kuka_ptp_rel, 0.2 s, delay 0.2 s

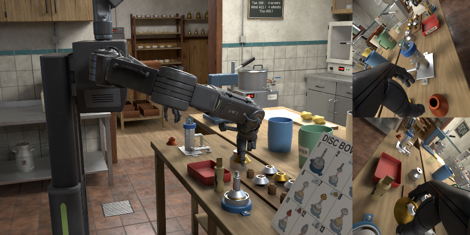R joints 82 61 -103 98 115 -45 -56, 488 -217 134, 1 0 -100, 22 97 0, 53, tips 12 6 105, 20 72 105, 5 72 105, -8 34 48, -18 34 43. L joints 64 106 -99 115 123 -31 -66, 320 422 122, 0 0 -100, -71 71 0, 44, tips 13 -11 105, 20 -68 106, 5 -68 105, -9 -34 56, -18 -33 50. Torso joints 840. Base. Camera 157 -1349 546, 10 97 -23, 99 -11 -2

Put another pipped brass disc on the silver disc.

R: PTP_REL {A1 -2.21, A2 -0.89, A3 -0.11, A4 -3.86, A5 2.12, A6 -3.90, A7 -9.77}
R: GRIP(38.2)
L: PTP_REL {A1 0.00, A2 -0.06, A3 0.01, A4 -0.06, A5 0.00, A6 -0.02, A7 0.02}
L: GRIP(44.6)
